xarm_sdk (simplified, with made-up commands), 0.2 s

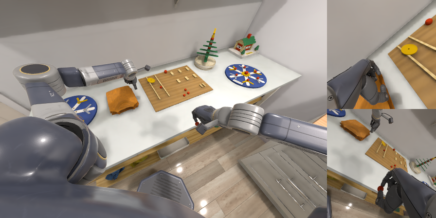R 392 -38 133, 0 0 -100, 77 64 0, 5, tips 18 32 107, 18 60 108, 6 46 63, -10 43 56, -22 42 51. L 583 414 70, 0 0 -100, -73 -68 0, 18, tips 17 -24 106, 17 -70 108, 6 -44 74, -10 -40 66, -21 -39 60. Base. Head 20 53. Camera 103 26 583, 56 20 -80, 34 -94 0
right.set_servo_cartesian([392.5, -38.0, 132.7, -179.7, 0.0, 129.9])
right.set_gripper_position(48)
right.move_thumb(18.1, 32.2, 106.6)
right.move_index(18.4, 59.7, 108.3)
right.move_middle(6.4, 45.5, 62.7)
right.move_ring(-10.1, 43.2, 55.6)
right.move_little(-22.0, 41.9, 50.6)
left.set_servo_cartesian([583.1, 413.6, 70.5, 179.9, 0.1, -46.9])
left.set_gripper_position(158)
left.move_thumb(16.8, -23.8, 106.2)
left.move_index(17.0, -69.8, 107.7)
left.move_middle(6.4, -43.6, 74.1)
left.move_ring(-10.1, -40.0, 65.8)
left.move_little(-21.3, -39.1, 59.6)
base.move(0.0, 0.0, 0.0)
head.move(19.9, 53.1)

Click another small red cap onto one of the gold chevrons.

right.set_servo_cartesian([392.5, -38.3, 132.7, -179.8, 0.0, 129.9])
right.set_gripper_position(0)
right.move_thumb(18.1, 35.3, 104.5)
right.move_index(19.5, 53.6, 104.7)
right.move_middle(6.4, 45.1, 63.1)
right.move_ring(-10.2, 43.5, 55.5)
right.move_little(-21.4, 41.4, 50.9)
left.set_servo_cartesian([614.4, 369.3, 68.9, 179.9, 0.1, -46.8])
left.set_gripper_position(160)
left.move_thumb(16.7, -23.6, 106.7)
left.move_middle(6.4, -43.6, 74.2)
left.move_ring(-10.2, -39.9, 65.8)
left.move_little(-21.0, -38.9, 59.6)
head.move(19.8, 53.1)
